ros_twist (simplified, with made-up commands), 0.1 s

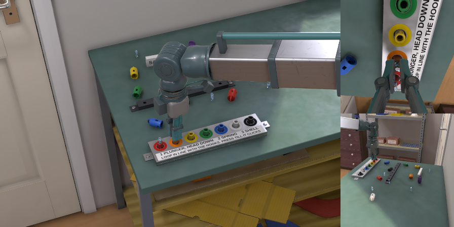R 659 -303 50, 1 0 -100, -34 94 0, 7. Base. Camera 742 738 1059, -5 -74 -67, -99 11 -5

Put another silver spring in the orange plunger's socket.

twist: {linear: {x: 0.000, y: 0.000, z: 0.000}, angular: {x: 0.00, y: 0.00, z: 0.00}}
gripper: {position: 0.022}
cmd_vel: {linear: {x: 0.000, y: 0.000}, angular: {z: 0.00}}
